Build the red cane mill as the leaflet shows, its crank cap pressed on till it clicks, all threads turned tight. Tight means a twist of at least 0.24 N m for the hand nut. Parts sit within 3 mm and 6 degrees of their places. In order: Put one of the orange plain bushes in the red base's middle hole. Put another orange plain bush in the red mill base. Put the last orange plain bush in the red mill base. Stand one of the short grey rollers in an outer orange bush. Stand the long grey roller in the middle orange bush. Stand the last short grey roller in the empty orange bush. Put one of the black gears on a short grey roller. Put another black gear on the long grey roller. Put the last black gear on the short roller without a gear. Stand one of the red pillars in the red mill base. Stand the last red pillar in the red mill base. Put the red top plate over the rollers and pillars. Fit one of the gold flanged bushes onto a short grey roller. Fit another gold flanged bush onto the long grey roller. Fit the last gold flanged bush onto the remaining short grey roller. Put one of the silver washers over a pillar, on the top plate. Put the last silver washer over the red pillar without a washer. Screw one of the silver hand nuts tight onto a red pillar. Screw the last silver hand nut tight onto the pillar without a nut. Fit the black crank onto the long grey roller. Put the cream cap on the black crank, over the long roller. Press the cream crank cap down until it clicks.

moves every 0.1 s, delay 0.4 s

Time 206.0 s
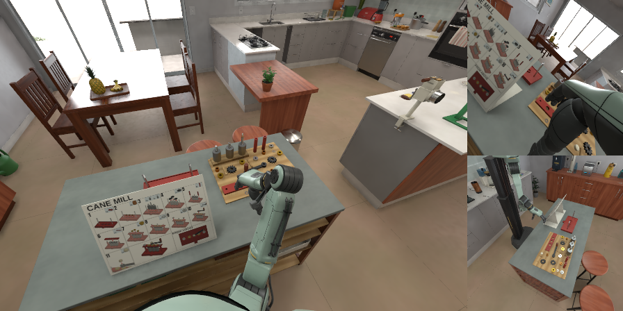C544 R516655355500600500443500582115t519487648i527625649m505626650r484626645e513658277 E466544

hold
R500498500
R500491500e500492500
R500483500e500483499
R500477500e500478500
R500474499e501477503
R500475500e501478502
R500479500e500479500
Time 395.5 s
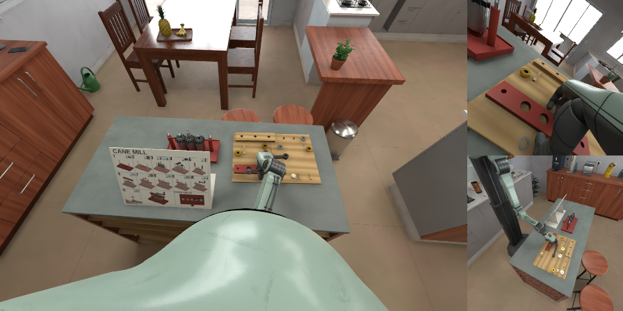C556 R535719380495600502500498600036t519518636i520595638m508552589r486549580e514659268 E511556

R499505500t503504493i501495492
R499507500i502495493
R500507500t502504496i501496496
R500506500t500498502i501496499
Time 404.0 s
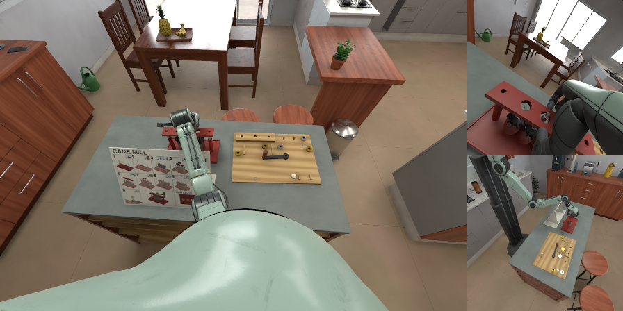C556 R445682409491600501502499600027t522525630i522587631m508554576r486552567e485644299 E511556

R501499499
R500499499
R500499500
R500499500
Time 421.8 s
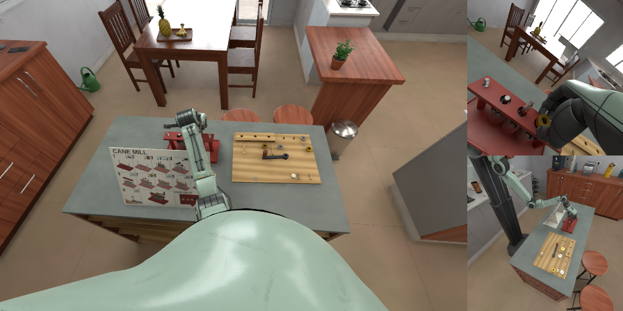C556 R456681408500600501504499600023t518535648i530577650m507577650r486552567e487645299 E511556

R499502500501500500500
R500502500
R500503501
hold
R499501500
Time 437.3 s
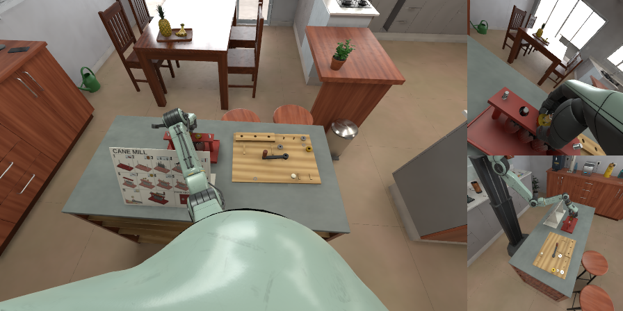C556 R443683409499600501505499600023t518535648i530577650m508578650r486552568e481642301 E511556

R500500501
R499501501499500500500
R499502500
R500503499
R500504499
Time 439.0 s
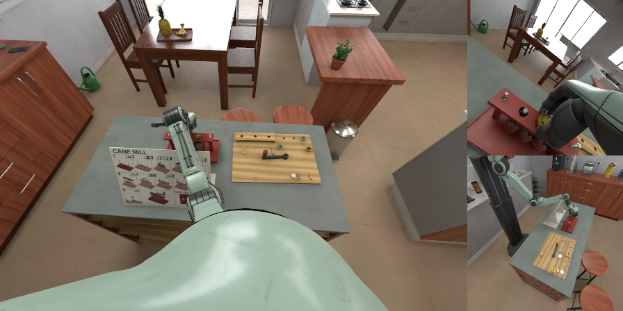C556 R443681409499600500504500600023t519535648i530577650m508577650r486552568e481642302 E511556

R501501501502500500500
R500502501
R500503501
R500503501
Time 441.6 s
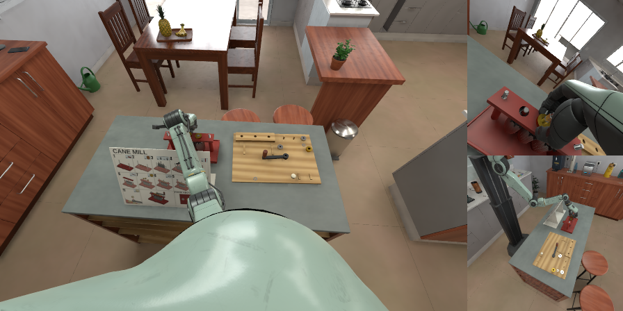C556 R443684410499600502504498600027t519532649i530578650m507578650r486552568e481642301 E511556

Rt500494500i500508500m501508500r500498505
Rt500496500i501508500r500497508
Rt500499500i501504500r500497508
Ri501499500m500499500r500499506
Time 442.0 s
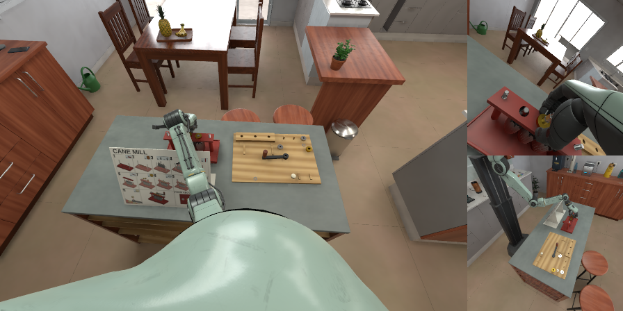C556 R443684410499600502504498600029t519531648i530579650m507580650r486552568e481642301 E511556

Rm500498500
Rr500500502
Ri500499500
Rr500500501
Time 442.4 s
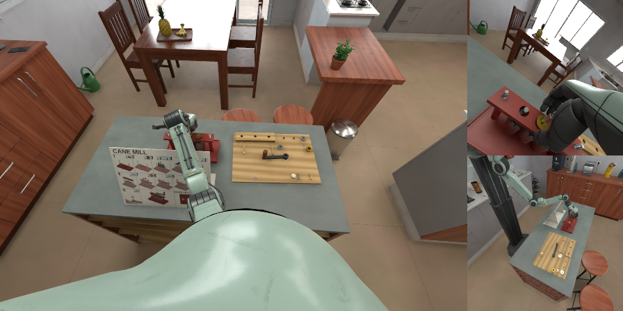C556 R443684410499600502504498600041t519527648i530587650m508587650r486548577e481642301 E511556

R500497500
R500492500
R505485500
R513480500
R525480500500501499500
R539482500500502499500
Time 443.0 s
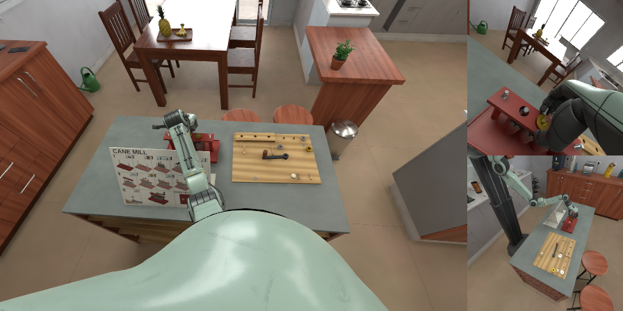C556 R443683409499600502504498600039t519527648i531585650m508585650r486548580e481642301 E511556

R548486500500502500500
R551490500499503500500
R550492500499503500500
R550494500500502500500
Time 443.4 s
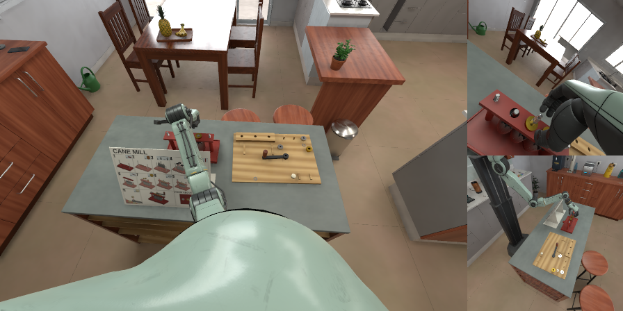C556 R451675410499600502505498600039t519527648i531585650m508585650r486548580e486643301 E511556

R551496501500502500500
R551497501500503500500
R551498500500503499500
R551499500500502499500
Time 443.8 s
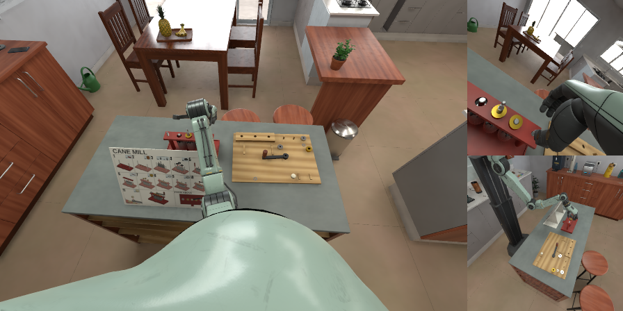C556 R473670410499600502509498600039t519527648i531585650m508585650r486548580e495645300 E511556

R551501500499502500500
R551502500500503500500
R547503500
R541505500500502499500
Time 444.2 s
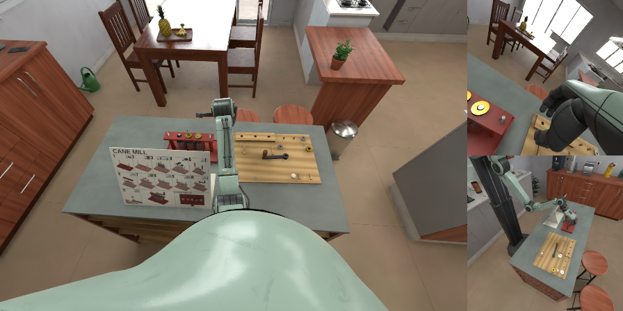C556 R496669411499600502513498599039t519527648i531585650m508585650r486548580e504646300 E511556

R531506500
R518507500
R508506500
hold
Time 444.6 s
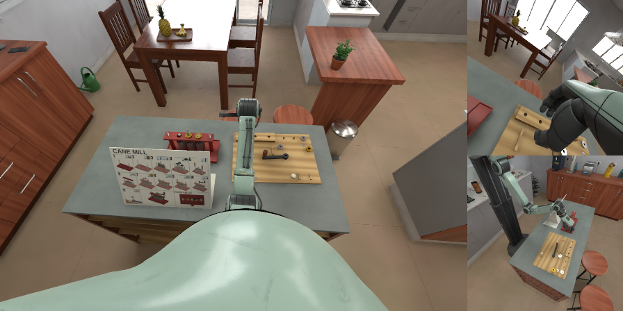C556 R518670411499600502516498599039t519527648i531585650m508585650r486548580e512646300 E511556

R500500500
hold
hold
R500501500
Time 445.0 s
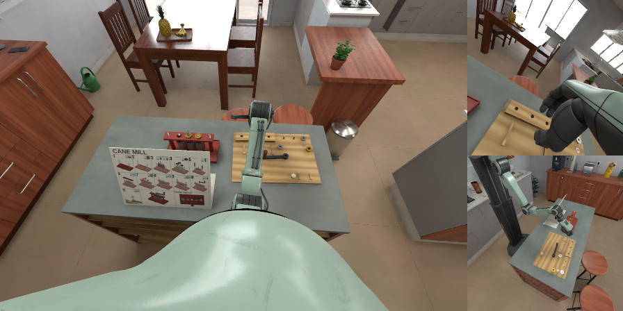C556 R525673411499600502517498599039t519527648i531585650m508585650r486548580e514646300 E511556

R500506500e500506500
R500513500e500513501
R500519500e500519500
R500523500e500521499
R500526500e500521499
R500522500e500520499
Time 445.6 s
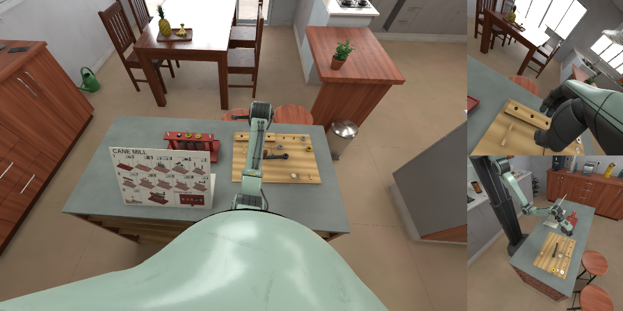C556 R525673411500600502517498599039t519527648i531585650m508585650r486548580e514647300 E511556

R500519500e500519500
R500517500e500519500
R500519500e500519500
R500518500e500519501
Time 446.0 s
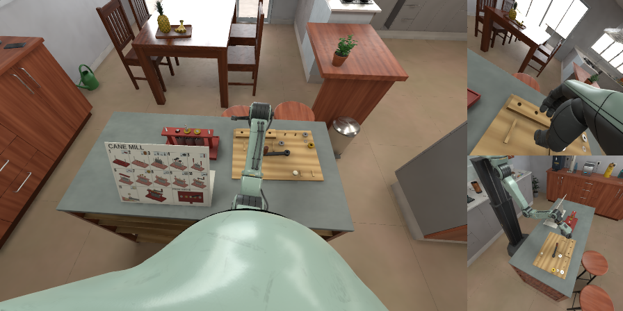C556 R525675411500600502517498599039t519527648i531585650m508585650r486548580e514648299 E511556

R500520500e500520500
R500519500e500520500
R500520500e500520500
R500519500e500520500
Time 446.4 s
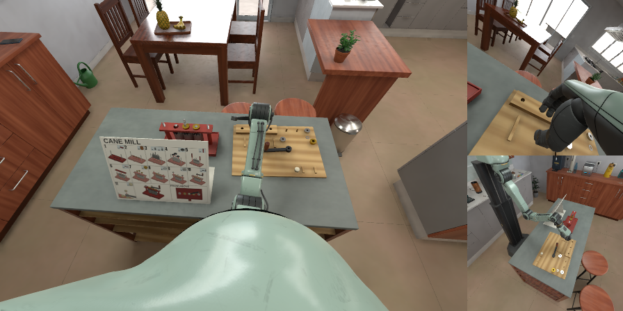C556 R525675411500600502517498599039t519527648i531585650m508585650r486548580e514648299 E511556

R500519500e500520500
R500519500e500520500
R500516500e500519501
R500510500e500516502
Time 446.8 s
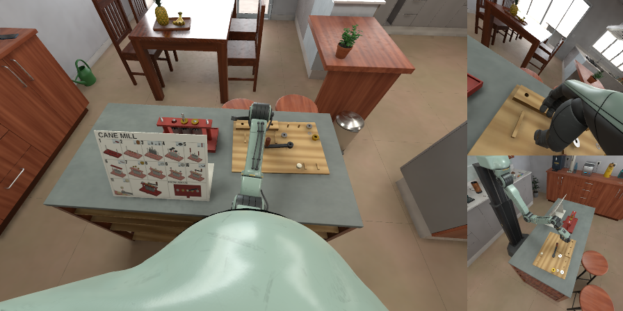C556 R525675411500600502517498599039t519527648i531585650m508585650r486548580e514648299 E511556

R500504500
hold
hold
hold
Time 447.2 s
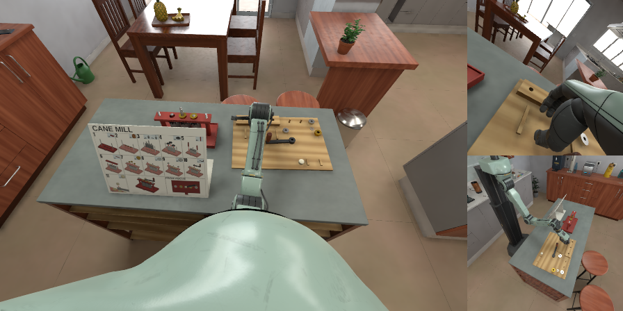C556 R525674411500600502517498599039t519527648i531585650m508585650r486548580e514646299 E511556

hold
R504498502t501498500i500502500m500502500
R509495506
R520492513500501500500i500502500
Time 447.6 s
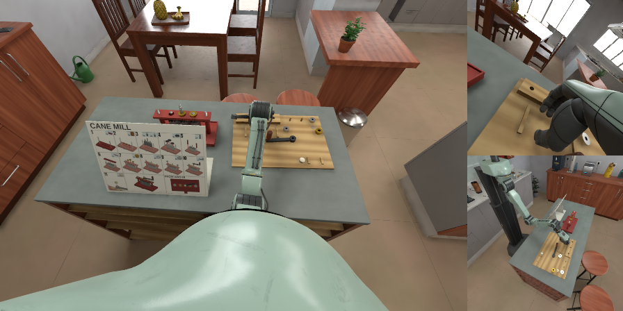C556 R525673411500600502517498599039t519527648i531585650m508585650r486548580e514646300 E511556

R530492518500502500500
R540492521499502500500
R546492522500502500500
R549492520500502500500
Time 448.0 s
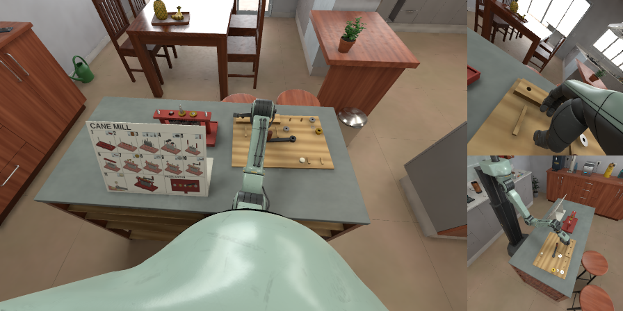C556 R528671413500600502517498599042t520525648i531586650m508587650r486548580e515645301 E511556

R550494516500503500500
R552494513501503500500
R553495509501503500500
R554495503500503499500
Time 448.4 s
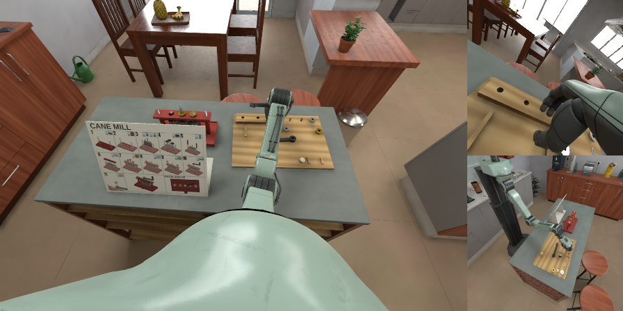C556 R549667424499600500520500598043t520525648i531587650m508587650r486548580e525634313 E511556

R553496498500502499500
R552497493500502499500
R552498487500503499500
R549499479
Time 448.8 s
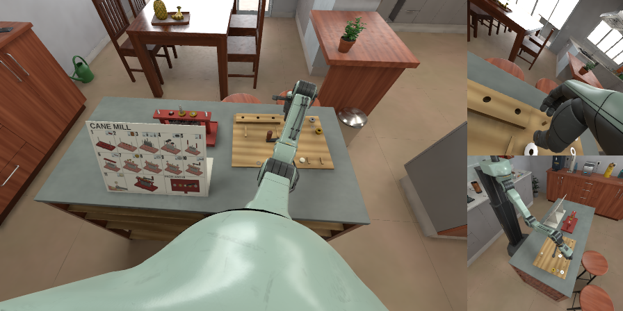C556 R572665428499600500525500597043t520525648i531587650m508587650r486548580e537622320 E511556

R544501474500502500500
R534503474500502500500
R525506476
R513509484500501500500
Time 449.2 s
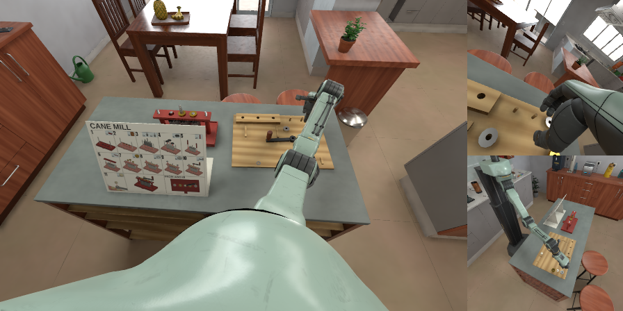C556 R595664423500600500528500596043t520525648i531587650m508587650r486548580e549616319 E511556

R505509493
R501506499
hold
hold
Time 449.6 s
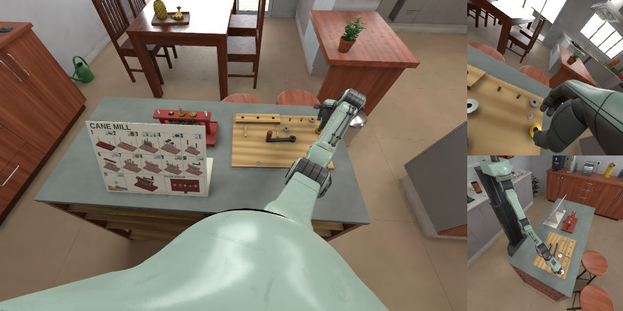C556 R607667413499600500530500596043t520525648i531587650m508587650r486548580e554619313 E511556

hold
R499505500
R499511499
R499515499
R500516499
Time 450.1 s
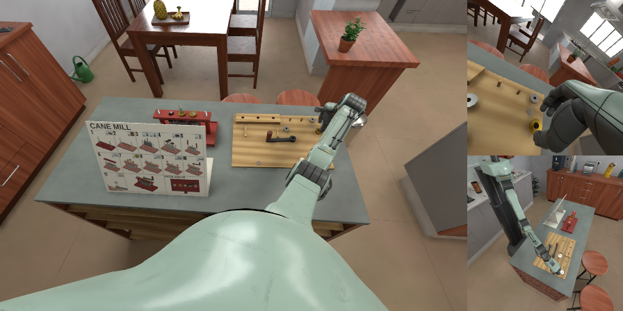C556 R608668413499600500530500595043t520525648i531587650m508587650r486548580e554619313 E511556

R500514500
R500510500
R500504500
hold
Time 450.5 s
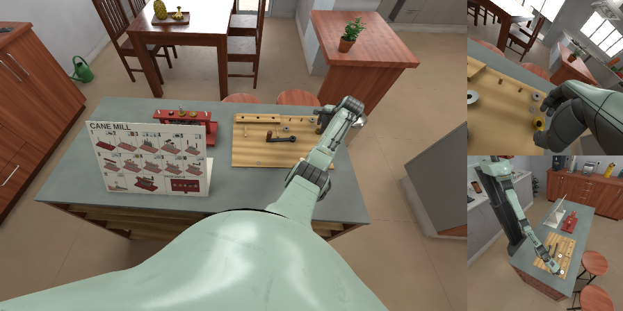C556 R607673413499600500530501595043t520525648i531587650m508587650r486548580e554620312 E511556

hold
Rt500501500i500498500m500498500
Rt500505500i500495500m500495500
Rt500508500i500492500m500492500
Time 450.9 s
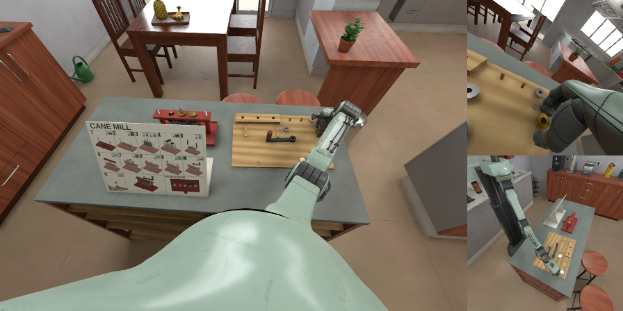C556 R607677413499600500530501595043t520525648i531587650m508587650r486548580e554621312 E511556

Rt500510500i500490500m500490500
Rt500510500i500490500m500490500
Rt500498500i500499500m500499500
Rt501513496i499494497m499495497r500500498
Rt503529490i498487495m499488494r500500496
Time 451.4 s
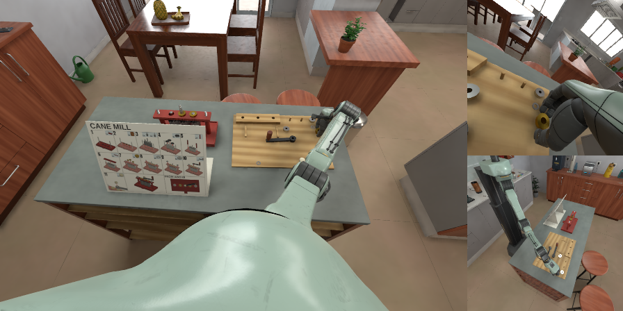C556 R607677413499600500530500595030t520531648i531580650m508580650r486548580e554621312 E511556

Rt504539485i497482494m499483492
Rr500500496
Ri497480493m499482492r500500497
Ri497479493r500500497
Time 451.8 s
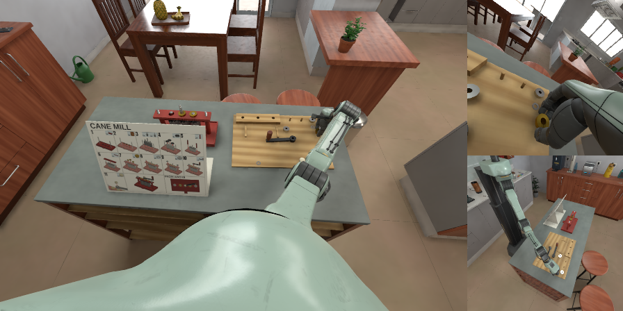C556 R607677413499600500530501595025t520533648i531577650m508577650r486548578e554621312 E511556

Rr500501497
R499499500
R497496500r500501497
R494491500
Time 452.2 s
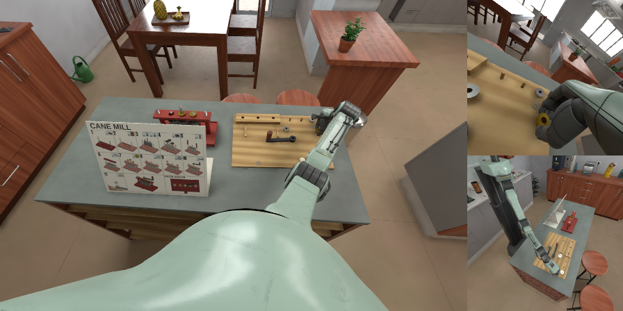C556 R607677413499600500530500595023t520535648i531577650m507577649r486548574e554621312 E511556

R484485500t504537485r500501497
R473480500
R463478500500499500500
R456476501500498500500r500501499
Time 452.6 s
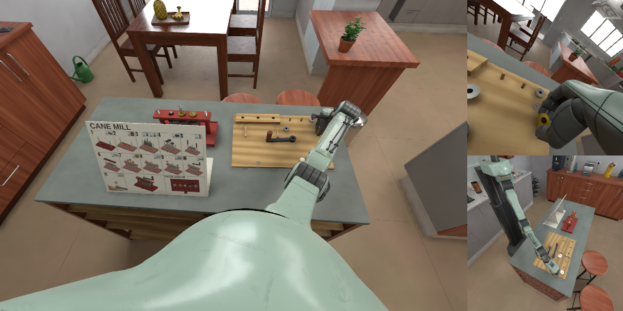C556 R606676413499600500530501595023t520535648i531577650m507576649r486550570e553622312 E511556

R453476500
R452476500499499500500
R451477500499498501500
R451477501499498501500
